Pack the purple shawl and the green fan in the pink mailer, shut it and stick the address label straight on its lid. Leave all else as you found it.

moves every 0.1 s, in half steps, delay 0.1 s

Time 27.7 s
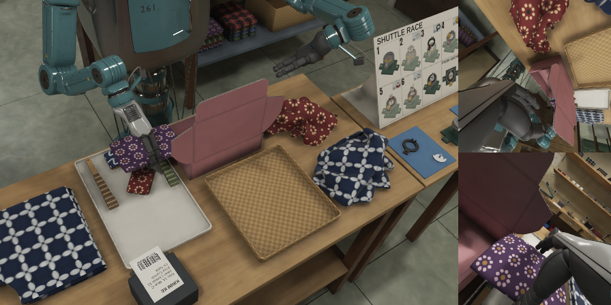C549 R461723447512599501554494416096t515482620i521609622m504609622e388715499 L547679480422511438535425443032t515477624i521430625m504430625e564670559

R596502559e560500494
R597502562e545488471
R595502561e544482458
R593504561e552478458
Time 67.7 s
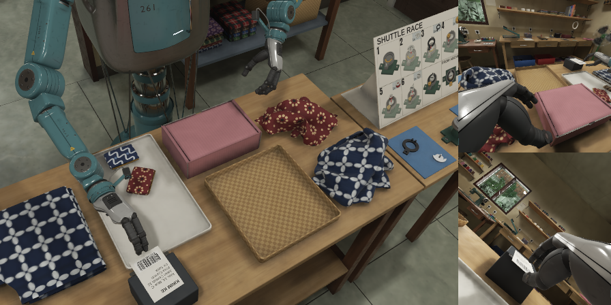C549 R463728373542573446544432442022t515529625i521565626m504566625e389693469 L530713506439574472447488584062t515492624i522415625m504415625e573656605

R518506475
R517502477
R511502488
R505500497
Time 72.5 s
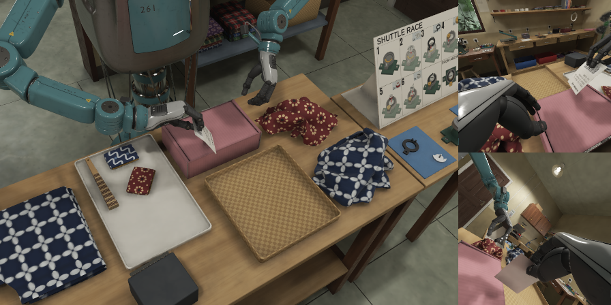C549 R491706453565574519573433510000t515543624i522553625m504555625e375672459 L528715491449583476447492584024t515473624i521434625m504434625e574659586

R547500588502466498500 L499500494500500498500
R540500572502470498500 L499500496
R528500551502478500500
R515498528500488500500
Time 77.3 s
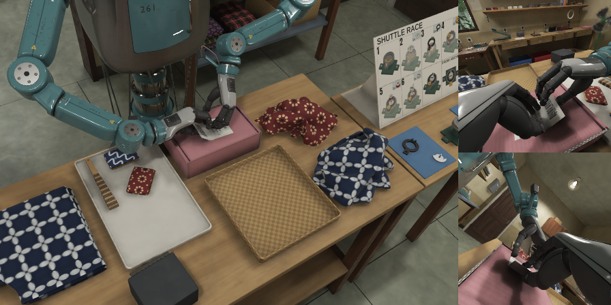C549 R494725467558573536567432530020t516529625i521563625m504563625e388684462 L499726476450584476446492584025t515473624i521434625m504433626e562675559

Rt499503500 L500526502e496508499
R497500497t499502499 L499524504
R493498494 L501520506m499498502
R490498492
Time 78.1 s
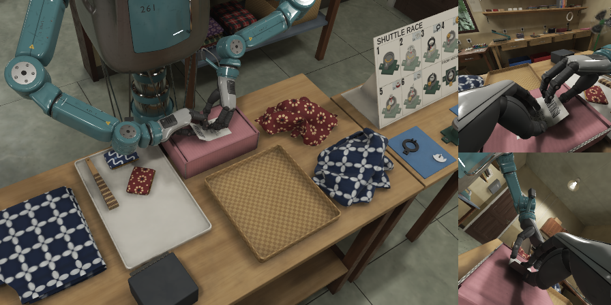C549 R491725466558573536567432530019t515530625i521563625m504563625e386684462 L499728476450583475447493584022t515473624i521434625m505437623e562675559

R470490477 L507518506
R478488479 Lm497492504
Lm497492504
Lm497491504
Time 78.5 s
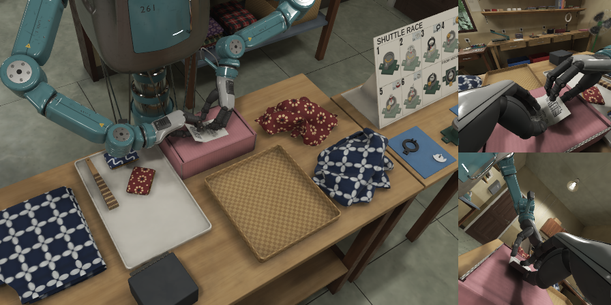C549 R487724463559573536567432530017t516532624i521563625m504563625e384683462 L499727476450583475447494585023t515473624i521434625m505437624e562676559

R498500500t500499500 Lm497490504
R498500498t500495500i500503500m500503500 L509520506m497489504
R486486489t500490501i500508500m500509500 L509514508504500499500
R470470479t500485500i500513500m500514500 L509506508504502499500m497488504
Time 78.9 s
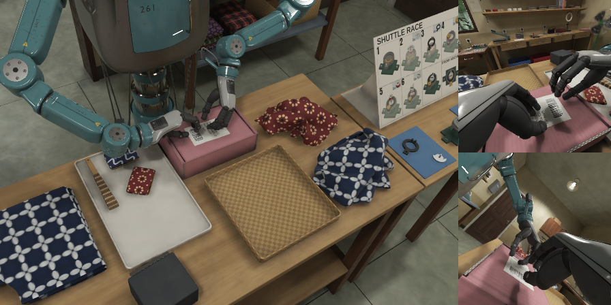C549 R485723462558573536567432530020t515530624i521565625m504564625e382682461 L499727476450583475447494585023t515473624i521434625m504436624e562675559

R453458472t500483500i500517500m500516500 L507498506504502499500
R444452466t500485500i500514500m500514500 L502492502m497490503
R437448460 L485490493
R435448460 L472490480
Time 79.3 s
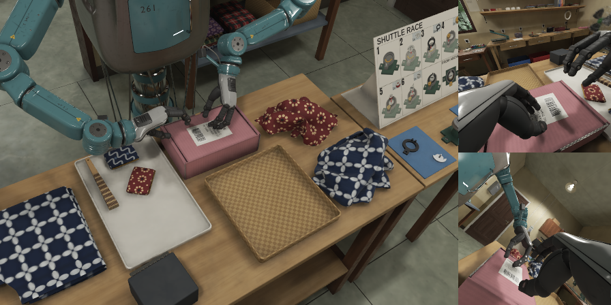C549 R475714456558573536567432530055t515512624i521582625m504582626e374676461 L499726477450584477448493585027t515473624i521434625m501427628e563674560

R444454466 L453492470m502504499e471502453
R458464475 L442496465m503508497e462504447
R478482487 L455500472m503508497
R493494496 L475504484
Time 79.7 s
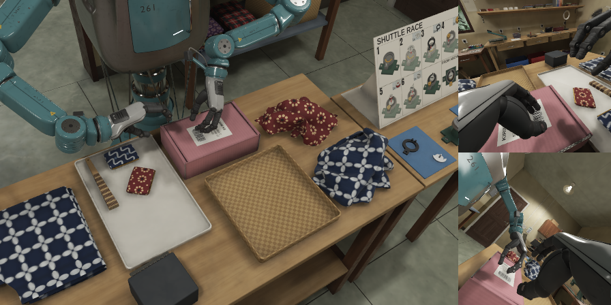C549 R464705449558573536567432530061t515509624i521584625m504585625e367669462 L489725471450584477448492585026t515473624i521434625m503430626e557675551

R500500500 L491510494
L496516499
L498520500
L500520500
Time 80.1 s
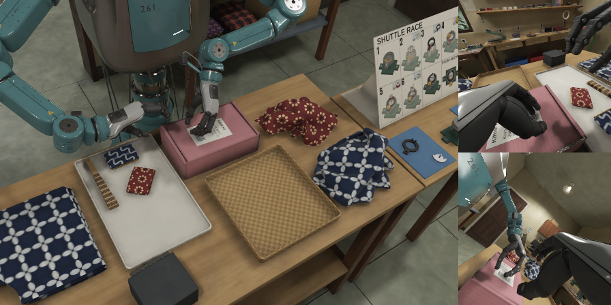C549 R464705449558573536567432530061t515509624i521584625m504585625e366668462 L487727469450584477448492585025t515473624i521434625m504433625e554677548

hold
Lm500498502
L499500504
L503488507m499497503
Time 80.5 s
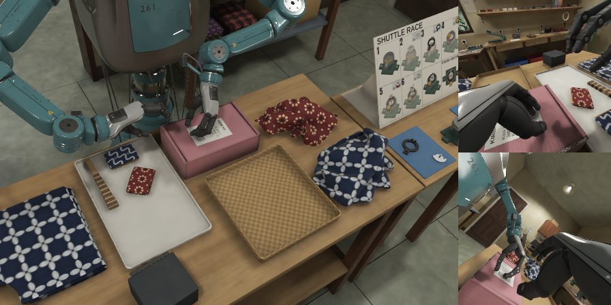C549 R464705449558573536567432530061t515509624i521584625m504585625e366668462 L487727469450584476448493585024t515473624i521434625m505435624e554678548

L518484512
L538486522e533480527
L558492535m500501499e545478548
L569496541e548478563
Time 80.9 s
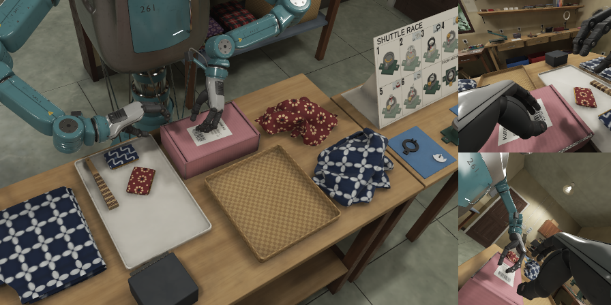C549 R464705449558573536567432530061t515509624i521584625m504585625e366669462 L492725473450584477448493585025t515473624i521434625m504432626e557675551

L556498534
L536502524
L516510510
L505518503
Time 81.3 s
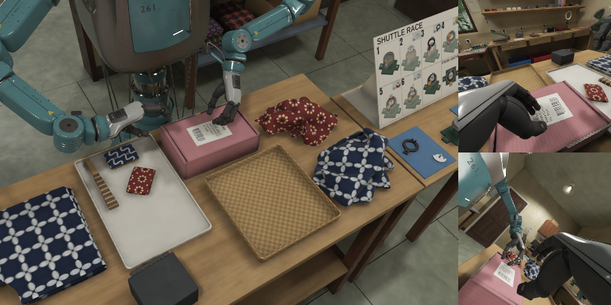C549 R464705449558573536567432530061t515509624i521584625m504585625e366668462 L503725479450584477448492585024t515473624i521434625m504434625e565672562

L502522500
L500520500
hold
L500510502
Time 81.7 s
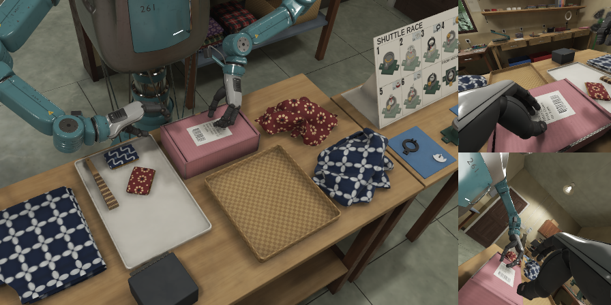C549 R464705449558573536567432530061t515509624i521584625m504585625e366668462 L503727479450584476448493585023t515473624i521434625m504436624e565674563

L499490504m500497502
L505468507
L518446512e522460513
L536440522m499500500e529448529
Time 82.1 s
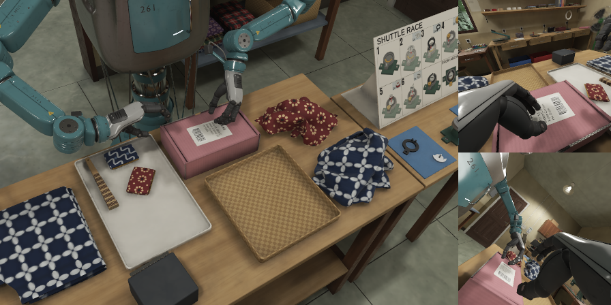C549 R464705449558573536567432530061t515509624i521584625m504585625e366669462 L504723480450584477448493585025t515473624i521434625m504433625e565672564

L557442532m500501500
L571448542
L578460547
L579470550
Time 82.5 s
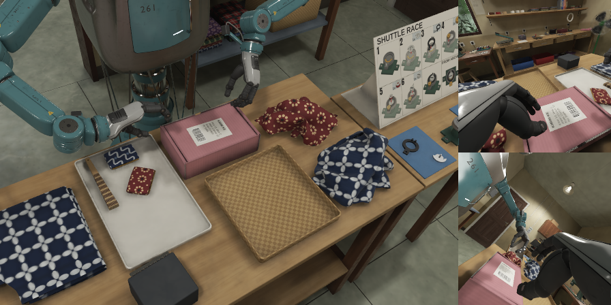C549 R464705449558573536567432530061t515509624i521584625m504585625e366668462 L517711488450584477448493585024t515473624i521434625m504434625e572662575

L567480541
L551488531
L527494516
hold
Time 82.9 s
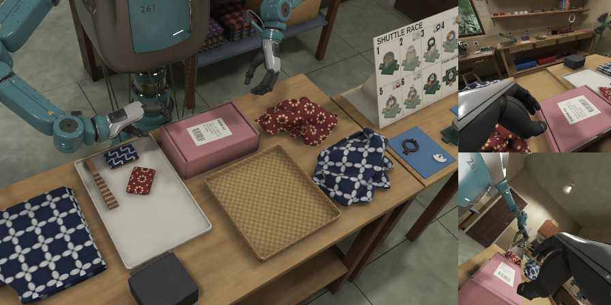C549 R464705449558573536567432530061t515509624i521584625m504585625e366669462 L530707496450584477448493585024t515473624i521434625m504434625e575655591

hold
hold
hold
hold
